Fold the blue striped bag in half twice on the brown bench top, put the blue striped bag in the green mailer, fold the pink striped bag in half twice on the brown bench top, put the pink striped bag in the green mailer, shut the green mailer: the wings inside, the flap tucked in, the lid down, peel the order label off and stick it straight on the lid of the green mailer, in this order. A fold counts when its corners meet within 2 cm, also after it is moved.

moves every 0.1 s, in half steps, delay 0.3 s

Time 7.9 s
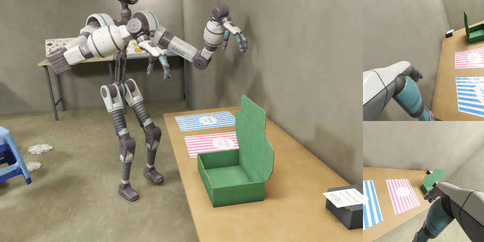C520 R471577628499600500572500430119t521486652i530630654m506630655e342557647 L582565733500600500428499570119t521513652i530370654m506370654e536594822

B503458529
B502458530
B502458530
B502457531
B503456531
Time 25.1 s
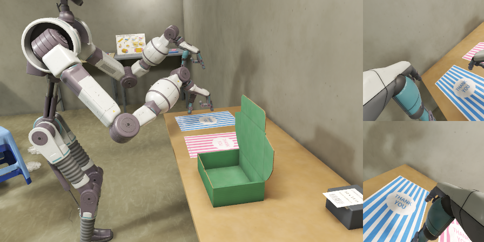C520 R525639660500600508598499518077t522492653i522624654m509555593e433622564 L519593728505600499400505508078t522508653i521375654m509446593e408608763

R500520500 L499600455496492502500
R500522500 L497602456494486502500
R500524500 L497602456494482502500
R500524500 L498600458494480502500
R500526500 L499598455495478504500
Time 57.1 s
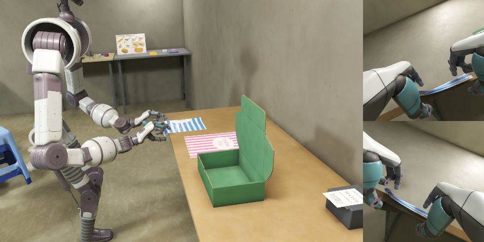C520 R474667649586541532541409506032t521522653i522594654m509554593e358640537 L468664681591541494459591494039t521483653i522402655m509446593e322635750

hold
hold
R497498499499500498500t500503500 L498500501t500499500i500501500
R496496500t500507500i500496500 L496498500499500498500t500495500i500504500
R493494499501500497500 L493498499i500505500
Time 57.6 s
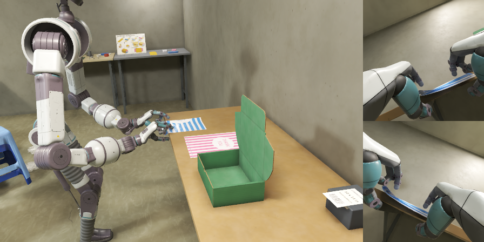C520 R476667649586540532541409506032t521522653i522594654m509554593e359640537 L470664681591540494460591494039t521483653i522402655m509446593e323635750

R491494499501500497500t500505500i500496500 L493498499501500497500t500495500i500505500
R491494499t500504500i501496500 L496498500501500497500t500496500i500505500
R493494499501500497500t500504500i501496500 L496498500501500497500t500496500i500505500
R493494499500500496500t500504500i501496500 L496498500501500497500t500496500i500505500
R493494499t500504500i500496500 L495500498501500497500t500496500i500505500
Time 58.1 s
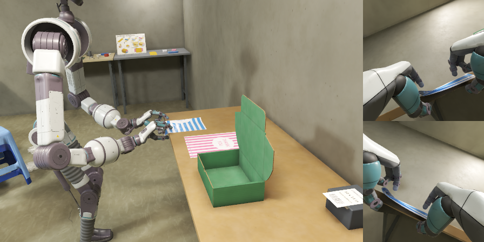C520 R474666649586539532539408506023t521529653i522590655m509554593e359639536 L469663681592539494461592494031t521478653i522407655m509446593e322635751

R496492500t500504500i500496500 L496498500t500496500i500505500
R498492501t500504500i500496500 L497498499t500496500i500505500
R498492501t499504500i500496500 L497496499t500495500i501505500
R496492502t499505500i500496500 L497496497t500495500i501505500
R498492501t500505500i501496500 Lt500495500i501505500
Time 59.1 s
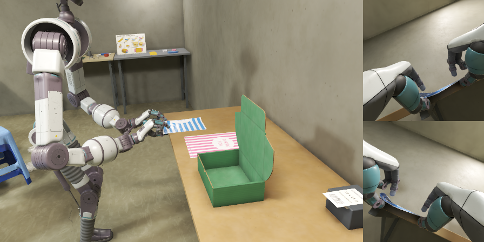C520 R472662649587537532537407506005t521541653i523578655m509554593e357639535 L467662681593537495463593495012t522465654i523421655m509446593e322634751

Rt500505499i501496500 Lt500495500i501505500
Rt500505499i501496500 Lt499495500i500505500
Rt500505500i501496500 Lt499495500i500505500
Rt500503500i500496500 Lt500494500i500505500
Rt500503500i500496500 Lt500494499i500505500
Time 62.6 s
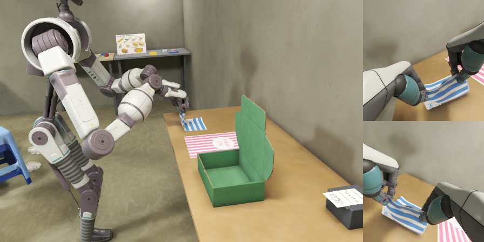C520 R499636653514597521597482514000t521550655i525568656m509555581e409632546 L494636685520597484403517485000t521451654i524432656m509445581e376623765

R551524507494500539500 L552526507494500539500
R553532508494500539500 L553534508494500539500
R555540508494500539500 L555542508494500537500
R555546508494500537500 L558546509494500537500
R557550507494500537500 L560552508496500536500
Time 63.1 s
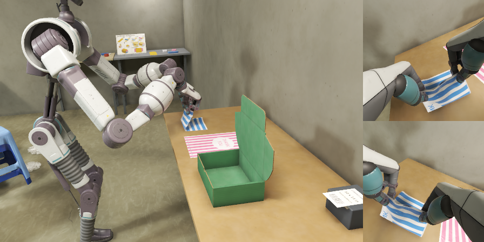C520 R510640655481597516597517514000t521550655i525568656m509555581e428625558 L505639686486597479403483485000t521451654i524432656m509445581e398618759

R555552508495500535500 L557554507497500534500
R547542504497500525500 L547548504498500527500
R533532502498500516500 L534534503499498518500
hold
R503502501 L502502499
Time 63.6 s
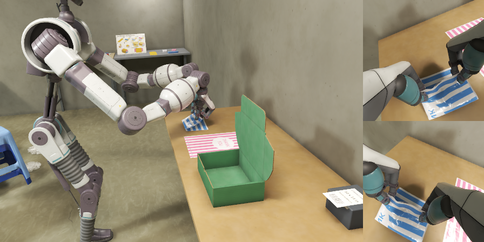C520 R523651656449585512586550513000t521550655i525568656m509555581e442616574 L518651688455585474414451488000t521451654i524432656m509445581e417612746

Rt501511497i501490497
Rt501510498i501492498m500500501
Rm500500502
Rm500500503
L503500501
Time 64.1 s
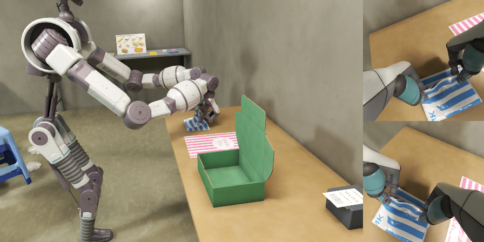C520 R526655657443581511582556512000t520550655i525568656m509555581e446613579 L522655688448581473418444487000t521451654i524432656m509445581e422610742

R502500499i501490497m500500502 L503500501
hold
hold
Rt502508497
hold
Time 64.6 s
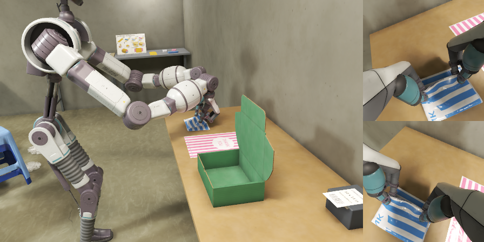C520 R527655656443581511582556512000t520551655i524569656m509555584e446613579 L522655688449581473418444487000t521451654i524432656m509445581e423610742

Rm500499501
R502498499t502503499i501496499m500499502 L503498501t501497499i501504499m500500501
R504496500t501486501i498513501m500499505 L504494500t501514501i499487501m500501506
R507492501t501470500i497531501m500500507 L507492501t501526500i497472500m500500507
R507490501t502473499i497531499m500500506 L507490501t501528500m500500508
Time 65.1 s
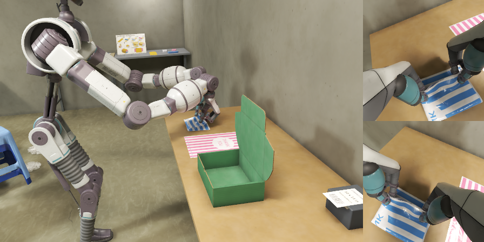C520 R527655656443581511582556512000t520550655i524568656m509554585e446613579 L522655689449581473418444487000t521451654i524432656m509445581e423610742

R512478502500500494500t500476498i498520498m500500503 L512480502501500493500t500523499i498479498m500500503
R516464502502500484500t500488498m500500501 L516462502502502484500i499490498m500500503
R513450505504492472500i500502499 L509448505504500472500m500500504
R505446507507482465500 L492444506504500464500
R492460512509464464500 L461458510505500459500m500500502e426524563
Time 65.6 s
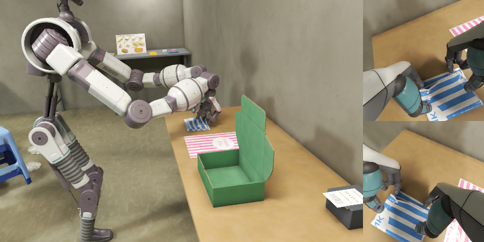C520 R530650657447584511585552513037t521518654i521599655m509554592e447612579 L525651689453584474415448487037t522482654i522402655m509446589e423609742

R477480514509448468500 L432476513506500461500e404530572
R468498517507436471500 L415492515504500464500
R466502518508432473500 L413498514503500466500
R466502516508432473500 L415498514503500466500
R466502516508432473500 L415498514504500468500
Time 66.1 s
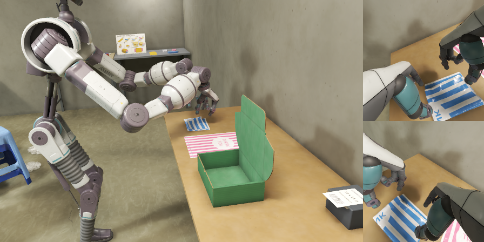C520 R529643659468595505587527540040t521516653i522599655m509554592e444614571 L518642691479595478404476485041t522484654i521400654m509446593e410612754

R467502516507432475500 L412500512506500467500
R467502516508430477500 L412502512505500465500
R470506517508430482500 L414510512503500466500
R475510517505428487500 L418516510504500468500e377502533
R482514518504426494500 L424522503505500470500
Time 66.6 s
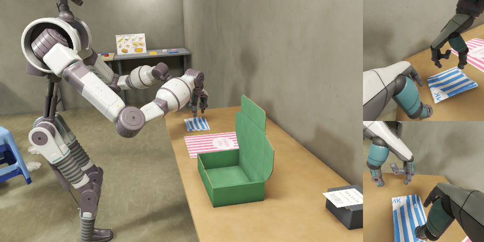C520 R521643664493600498547505588040t521516653i522599655m509554592e440615561 L496641695512598483402510485041t522484654i521400654m509446593e375619770

R488514518504426498500 L429528501506500472500
R488516518501426502500 L434532501506500474500
R486514519501426502500 L434530501506500474500
R486514519501426502500 L434530501506498472500e383508479
R487516521501426502500 L434532501506498472500
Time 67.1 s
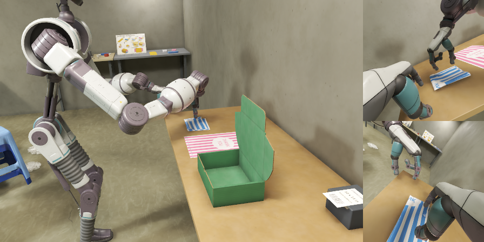C520 R516646668501600500492500600040t521516653i522599655m509554592e445611562 L480645697535593487407533486041t522484654i521400654m509446593e351620774

R489514520499430503500 L438532502506500474500
R490514517499438503500 L444530501505500476500
R492510512498452501500 L457524500503498481500
R495506509498466501500e524470531 L468518500501498487500
R497502503498480501500e519474514 L483510501501500493500
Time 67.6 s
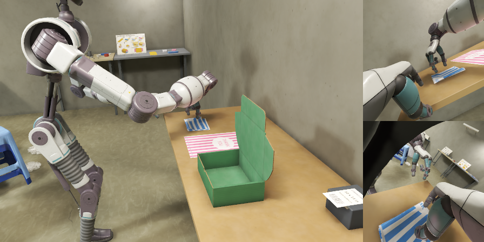C520 R513650673500600501432499573040t521516653i522599655m509554592e455602580 L465652697557582492418556488041t522484654i521400654m509446593e318623766

L491506499
hold
hold
R500500500
L500500500
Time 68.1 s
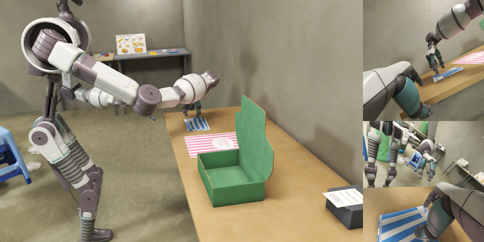C520 R512651674500600501420499561040t521516653i522599655m509554592e459597583 L460654697562578493422561489041t522484654i521400654m509446593e309624761

hold
R498500501 L500500500
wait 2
R502498499500508500500t500502500i500499500 L503498501502504499500t500499499i500501500
R507496497500518500500t500506500i500496500 L507496501504508498500t500496499i500504500
R512492493500534500500t500509500i500492500 L516494502506516500500t500495500i500505500
R517490493500546500500t500511500i501490500 L522494500509522501500t500495500i500505500
R520488492500556500500t500510500i501489500 L529492501511528500500i500505500e562454578
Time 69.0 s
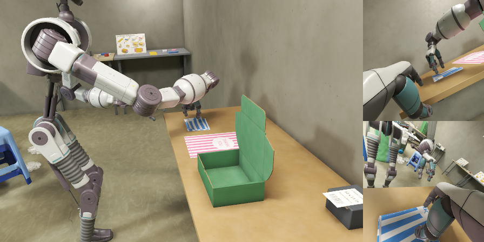C520 R512651674499600500422499562040t521516653i522599655m509554592e459598583 L460654697562578493422561490041t522484654i521400654m509446593e309624761

R522488491500562500500t500502500i500497500 L528492499513530499500t499496500i500505500e570448580
R521488489500566500500t500497500i500499500 L529490503513532499500i501505500
R521486489502566499500t500499500i500498500 L529490501513532499500t500497500i501505500
R521486489502566499500t500499500i500499500 L530488500511532500500t500496500i500505500
R521486489502568499500t500504499i500496499m500500499 L530490500512532502500t500496500i500504500
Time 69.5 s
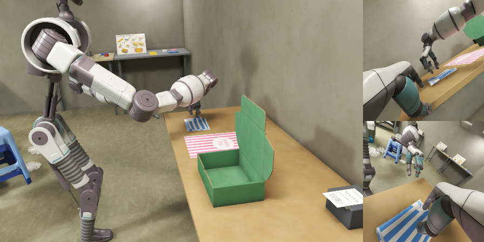C520 R516648672499600499453500588022t521529653i522587655m509554592e455602574 L466652697561578488422562510031t521478653i522407655m509446593e321615776

R522488491500568500500t500501500i500498500m500500501 L530490500512532502500t500496500i500504500
R521488493500566500500t500504500i500499500 L530492500513532499500t500496500i500505500
R518494501500566504500t500502500i500498500m500501500 L533496495512532497500t500496500
R513500510499566509500t500500501i500500501m500501500 L533500491509532496500t500496500i500505500
R508506520500564515500t500499500i500499500 L533504484509532496500t500496500i500505500
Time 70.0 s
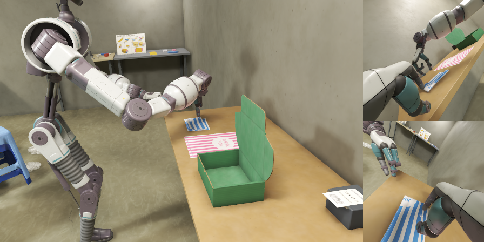C520 R522645669499600500515501599021t521528653i523585655m509554592e447609562 L474650697556580480430559540022t521472653i522414655m509446593e343597794

R508510525501564517500t500504499i500496499m500500499 L531508481509530496500t500496500i501505500
R506514526499564520500t500502500i500500499m500500501 L533510480508528494500t500495500i501505500
R505512528499564520500 L532510478507528495500t500495500i501505500
R504512526499562520500 L532510478507530495500t500495500i500505500
R503512527499562520500 L532510478507528495500t500495500i500505500
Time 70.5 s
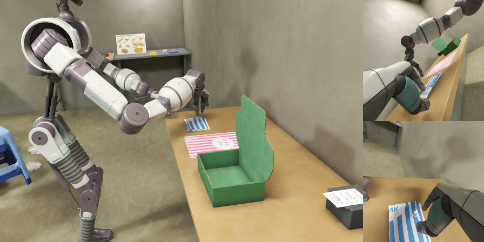C520 R525645672489599502561505579020t521529653i523584655m509555592e444613566 L481650694553580474444557560014t521467653i523421655m509446593e358589798

R504514524499562520500e495514550 L530512479507528495500t500495500i500505500
R504514524499558520500 L529512477507526495500t500495500i501505500
R504520520498544516500 L528516478507520497500t500495500i501505500
R499528520499528513500 L523524471506514498500t500495500i501505500
R499532513498514510500 L515528474t500495500i501504500
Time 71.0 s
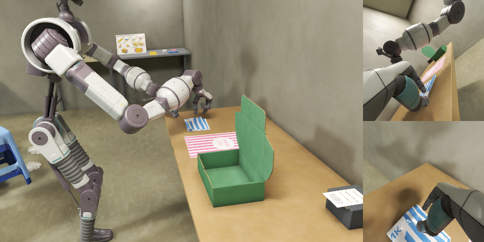C520 R525648679474596514593521531019t521531653i523585654m509555593e442618581 L490653688550579465466555576002t522459653i524429655m509446593e380581798

R499528507497506508500 L511526478t500495500i500503500
R500516504 L506516489t500495500
L502508495t501500500i500502499
Lt501497499i501507498m500500498
Lt501496498i501509497m500501496
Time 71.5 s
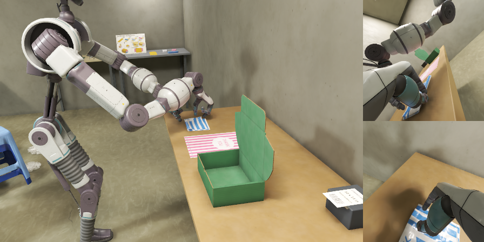C520 R525654683467593518594531513019t521531653i523585654m509555593e441619587 L494659682548580464473553580000t521451653i525433656m509446593e388583793

hold
Lt502496499m500500496
L504502498t502499500i501504499m500500496
R506502504 L511500500m500500496
R508506508 L520500501t501498499i501505498m500500497
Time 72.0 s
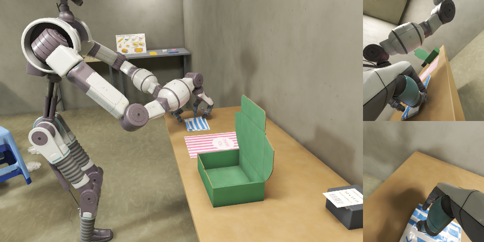C520 R525655683467593518594531513019t521531653i523585654m509555593e441619587 L494659682548580464473553581000t520449652i525434655m509446589e388584793

R503512507501500502500 L520500502t501497499i501506498m500499497
R497518503 L514500503t501499499i501503499
R489508500499500507500 Lm500499500
R487492499499498513500 Li501504499m500500501
R491478499499500518500 Lt501496499i501507498
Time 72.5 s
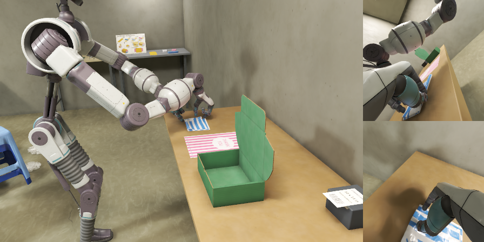C520 R526656684467593518594531513019t521531653i523585654m509555593e441619589 L498659682548580464473553580000t521450652i525435655m509446584e390583792

R498474501497500523500 Lt501495499m500500499
R501472502495500526500 Lm500500498
R498472501495498526500e537458515 Li500506498m500500497
R495478498496500521500e536460503 Li500505498
R497478497497500519500e530464499 Lt501495499i501506498
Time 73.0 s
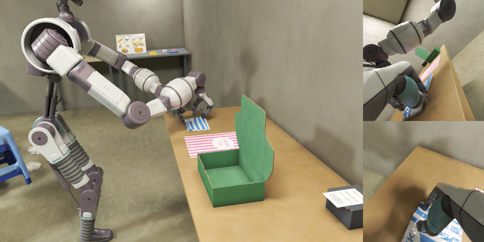C520 R523654684456588517590542513019t521531653i523585654m509555593e444616592 L498659682548580464473553580000t521451652i526436655m509445584e390583792

R497488499e516480502 Lt501494499i501507498
hold
hold
hold
hold
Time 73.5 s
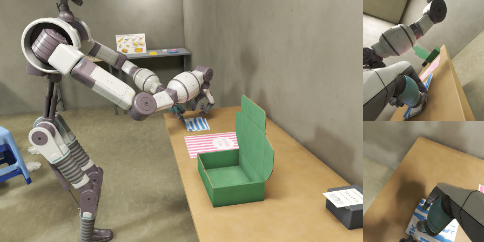C520 R522648684442580514581557512019t521531653i523585654m509555593e451608594 L498659682548580464473553580000t521450653i526435655m509445581e390583792

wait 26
R503500501501494497500e509490485 L500500500
R506502500503484492500e515482474 L500498500
R513502499507472486500 L501496502
R513502501509462481500 L501496502
R515504500512454476500 L500496500
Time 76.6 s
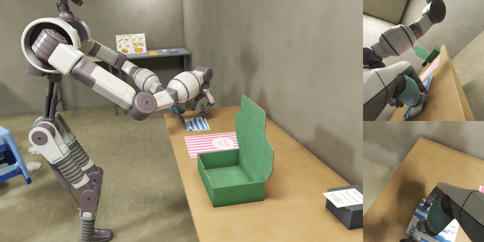C520 R522648684443581512582555516019t521531653i523585654m509555593e453606592 L498659682548580464473553580000t520451653i525436655m509445581e390583792

R517504499512448471500 L500494500
R519504499514444471500 L501492502
R518504501514444471500e504494472 L501494502
R519504499514444471500 L501494502
R516504498514444471500 L501494502
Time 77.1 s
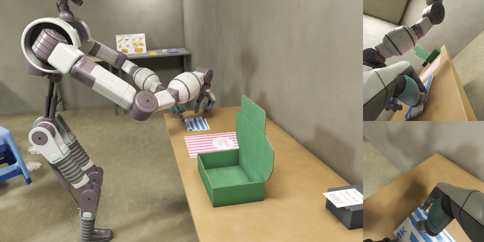C520 R527650684459591499577535554019t521531653i523585654m509555593e453605587 L498657682548580464473553580000t520451653i525436655m509445581e390582793

R516506498514444471500 L499494503t501497499i500502499m500500501
R516506498512444471500 L498494501t501498499m500500504
R518506497512444471500 L500494500i500501500m500500505
R518508497513444473500 L503494501t501497499i500499500m500500506
R511520495510446483500 L511492506m500500505
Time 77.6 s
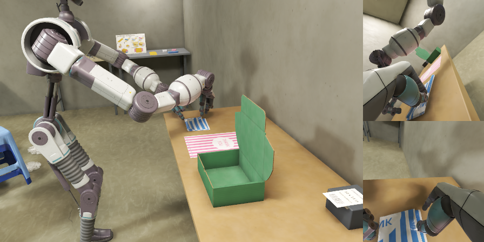C520 R533651683485599495546511588019t521531653i523585654m509555593e454604581 L498656683548580464473553580000t520452653i525437655m509445582e390581794

R503528497507450491500 L524490510
R499532498503462497500 L532492510m500500502
R497532499502476499500 L532498510
R498528501500488500500 L527500508t501497499
R500522500 L524498505m500500501
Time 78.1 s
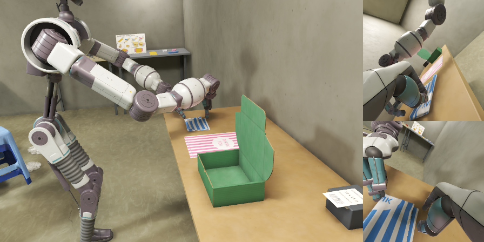C520 R535656683500600500505500600019t521531653i523585654m509555593e455603582 L502654684548580464473553580000t520453653i525437655m509445589e393579793

R500512500 L513500499
hold
L500502500i501498500m500500499
hold
R500504500
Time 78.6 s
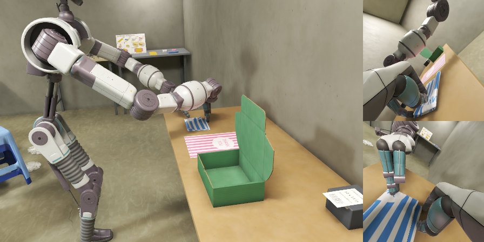C520 R535660683500600500499500600019t521531653i523585654m509555593e455603585 L506654685548580464473553580000t520453653i526437654m509445591e396579792

L503502501t500497499
L503510501
L504516500
L506520500
L513516501t501495498i500501499m500500499
L518508501t501492498i500504498m500500496
L519502499i500505498
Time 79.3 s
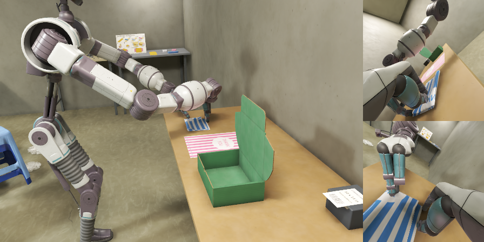C520 R535660683500600500499500600019t521531653i523585654m509555593e455603585 L507656685548580464473553580000t521453653i527437655m509445590e396581791

L513498499m500500496
Rt500499500 L506500500t501491498m500500496
Lm500500496
hold
Lm500499498
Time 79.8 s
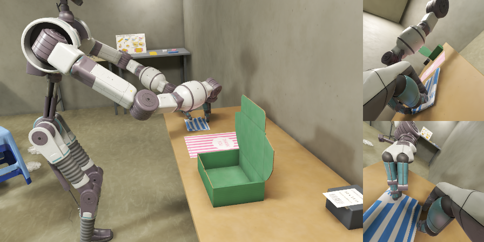C520 R535660683500600500499500600018t521531653i523585654m509555593e455603585 L510657685548580464473553580000t520453653i526439654m509445586e398582789

Lt502490498i500505499
hold
hold
hold
L504504500
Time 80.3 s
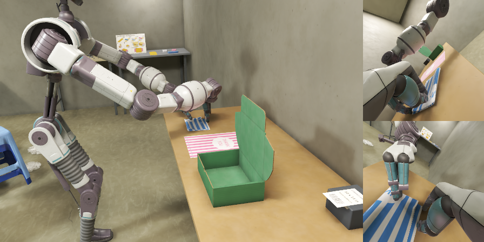C520 R535660683500600500499500600019t521531653i523585654m509555593e455603585 L510657685548580464473553580000t520452653i526437655m509444581e398581789

L509506501
L513506499
L515502500
L511500500
hold
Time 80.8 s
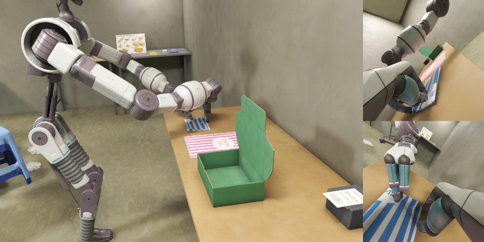C520 R535660683500600500499500600019t521531653i523585654m509555593e455603585 L512658685548580464473553580000t520450653i525436655m509444581e399582788

hold
hold
hold
Rt501499500
hold
hold
hold
Rt500499501
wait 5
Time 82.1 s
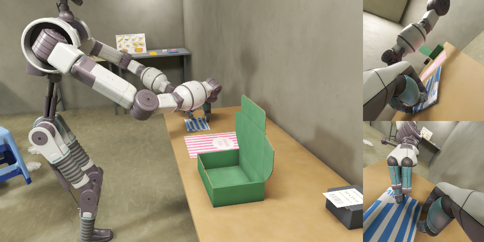C520 R535660683500600500499500600019t521531653i523585654m509555593e455603585 L513658685548580464473553580000t520450653i525436655m509444581e400582788

hold
hold
Rt500498500
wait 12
Rt500499500
hold
hold
L496494502
L488482503
L479474502506504504500
L470476501512506508500
L472482501520510511500
L471496499523510514500t502496499i501503499e552400507
L476500499524512516500m500501502e560396495
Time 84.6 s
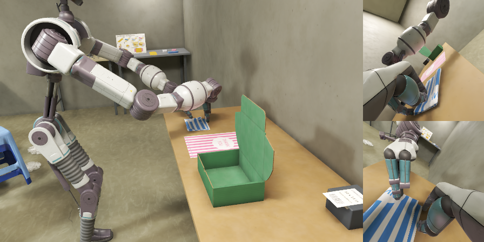C520 R535660683500600500499500600019t521531653i523585654m509555593e455603585 L509654686546582466474549583000t520450653i525436655m509444581e401574791

L474504500525512518500t502497499i501503499m500501503e566392486
L475498502527512517500m500501503e572384475
L472502501529512518500m500500502
L472502501529512518500t501497499
L479510502523510514500i500503499m500500501e564412452
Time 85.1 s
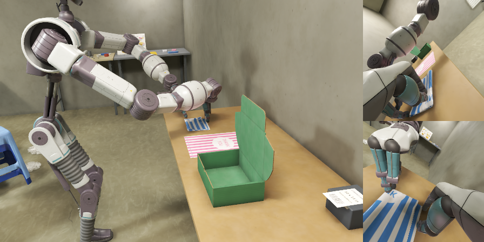C520 R535660683500600500499500600019t521530653i523585654m509555593e455603585 L501654686533592480477529593000t520450653i526434655m509445584e415549790

L488520503515508511500e542458465
L494528502509504507500e524494479
L501524502t501498499i501503499e514508488
Rt501499500 L500516500e506508493
L499508498e503504497
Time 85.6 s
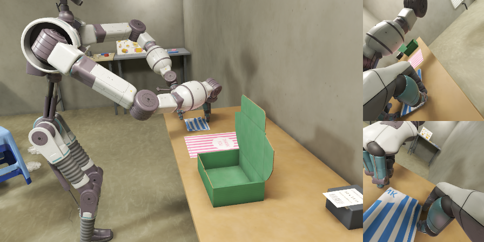C520 R535660682500600500499500600019t521531653i523585654m509555593e455603585 L496657687523597493482511598000t520450653i525434655m509445585e426533782

Lt502496498i501505498e502504499
Lm500500498
Lm500499497
Rt501501500i500499500m500500499 L502504499i500505499
Rt501505499i501496499m500500496 L506504500t502495499m500500498
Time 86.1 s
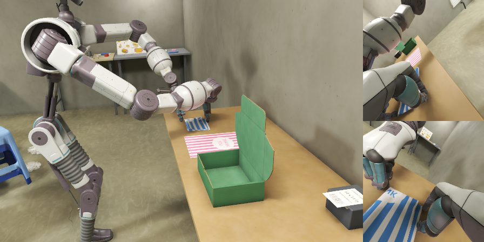C520 R535660683500600500499500600019t521530653i523585654m509555593e455603585 L496659687522597494482510598000t519450652i526435655m509445585e428534781

Rm500499496 L510502502
R500502500m500499496 L512500502t502494499m500500499
Rt500503500m500500496 L513500501i501506498
Rm500500496 L513498501
Rt500502500m500500496 L512496502t502493499i501509497
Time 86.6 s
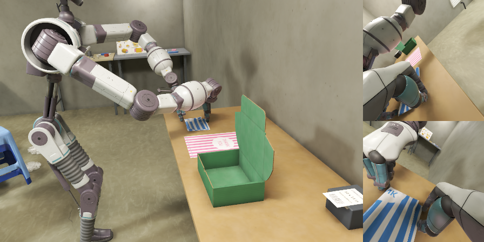C520 R535661682500600500499500600014t522534652i524581653m509554589e455604584 L498659687522597494482510598000t520450652i526435655m509445581e429534781

Ri500499501m500500496 L510496502t502493499
Rt500501500i500500501 L509496501
Rt500499501
Rt500500501m500500501
Rm500500503
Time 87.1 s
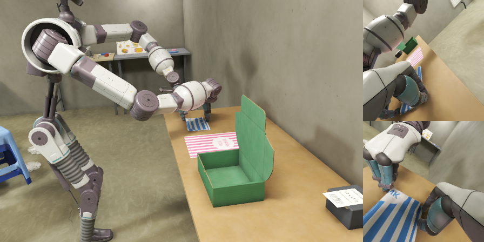C520 R535661683500600500499500600012t522535652i524581654m509554584e455604584 L500658688522597494482510598000t520450653i525436655m509445581e429534780

Rm500500504
Rm500500504
Rm500500503
Ri499500500m500500503
hold
hold
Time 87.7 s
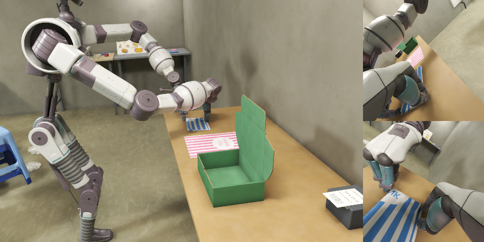C520 R535660683500600500500500600011t522536653i524581654m509554587e455604584 L501658688522597494482510598000t520450653i525436655m509445581e429534780

L505500502
Rm499500501 L507498501
L504492500
L497486499
Rm500500501 L491478499
L484476498
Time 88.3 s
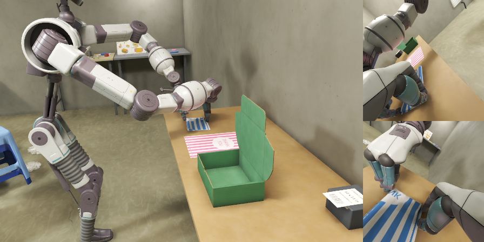C520 R535660683500600500500500600011t522536653i523581654m509554590e455604584 L501658688522597494482510598000t520450653i525436655m509445581e429534780

L488482498
hold
Lt502497499i500503499m500500501
Rt500499500 Li500502499m500501503
Lm500501504
